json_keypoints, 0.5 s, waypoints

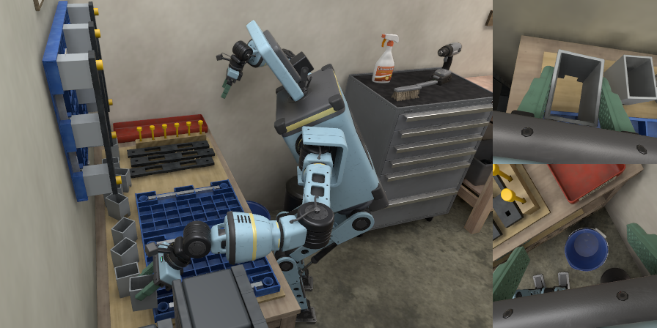R 457 -350 230, 37 3 -93, 9 -100 0, 110. L 536 722 129, 68 22 -70, 31 -95 -1, 46. Base. Camera 251 1359 974, 4 -83 -56, -100 -8 5
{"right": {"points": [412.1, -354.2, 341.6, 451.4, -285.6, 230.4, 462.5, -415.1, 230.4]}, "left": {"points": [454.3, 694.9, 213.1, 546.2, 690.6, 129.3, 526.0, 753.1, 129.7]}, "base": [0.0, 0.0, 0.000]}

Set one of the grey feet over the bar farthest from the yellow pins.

{"right": {"points": [412.3, -354.2, 341.4, 451.6, -285.6, 230.2, 462.7, -415.1, 230.2]}, "left": {"points": [404.7, 669.3, 199.4, 495.1, 676.0, 115.6, 472.6, 729.6, 115.8]}}
